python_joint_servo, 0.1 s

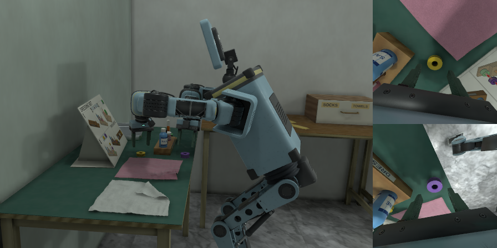R joints 124 3 -92 116 82 -72 25, 319 118 844, 0 31 -95, -100 0 0, 63. L joints 134 45 -105 107 94 -74 16, 527 197 842, 9 -10 -99, 70 71 -1, 64. Torso joints 317. Base. Camera -195 1658 1316, 31 -93 -22, -95 -32 3
right.servo_j([2.158, 0.054, -1.604, 2.033, 1.434, -1.249, 0.433])
right.gripper.move(0.063)
left.servo_j([2.339, 0.782, -1.825, 1.859, 1.641, -1.293, 0.276])
left.gripper.move(0.064)
torso.move(0.317)
base.move(0.000, 0.000, 0.000)

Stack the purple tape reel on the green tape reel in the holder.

right.servo_j([2.126, 0.046, -1.639, 2.024, 1.390, -1.232, 0.437])
